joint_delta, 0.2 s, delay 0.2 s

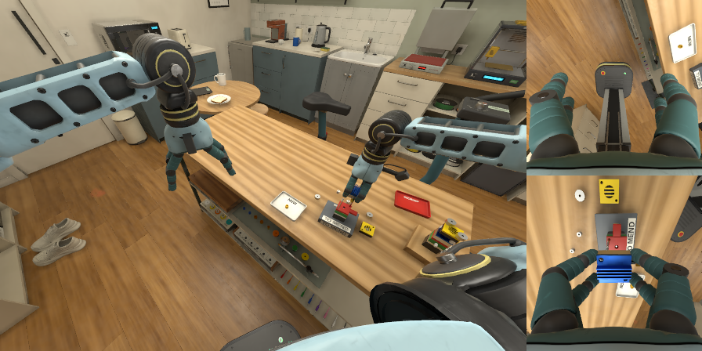R joints 16 106 -25 118 -80 76 75, 366 -425 169, 0 0 -100, -58 81 0, 37, tips 18 -27 131, 19 27 131, -19 27 131, -19 -27 131. L joints 110 14 -90 82 -71 97 -20, 457 -1 312, 0 0 -100, 0 -100 0, 112, tips 19 66 131, 19 -66 131, -19 -66 131, -19 66 131. Torso joints 704. Base. Camera 129 -30 605, 66 -25 -71, -35 -94 0

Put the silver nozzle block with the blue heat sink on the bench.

R465436503328469512358485t500508498i500488497m500488497r500512497 B500500500
